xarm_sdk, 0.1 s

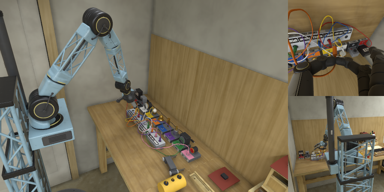R 672 213 191, 46 33 -83, -2 93 36, 0, tips 0 -12 158, 30 100 174, 0 6 161, -30 100 174. Base. Camera 112 -981 973, 42 77 -47, 89 -46 5
arm.set_servo_cartesian([671.8, 212.7, 191.5, 156.3, 25.6, 170.6])
arm.set_gripper_position(0)
arm.move_thumb(0.0, -11.7, 158.4)
arm.move_index(30.3, 100.1, 173.9)
arm.move_middle(0.0, 6.3, 161.2)
arm.move_ring(-30.3, 100.3, 173.8)
base.move(0.0, 0.0, 0.0)

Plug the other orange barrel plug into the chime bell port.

arm.set_servo_cartesian([709.5, 180.7, 189.4, 163.8, 31.1, 179.1])
arm.move_thumb(0.0, 10.3, 142.4)
arm.move_index(30.3, 99.4, 173.8)
arm.move_middle(0.0, -26.7, 133.2)
arm.move_ring(-30.3, 99.7, 173.6)
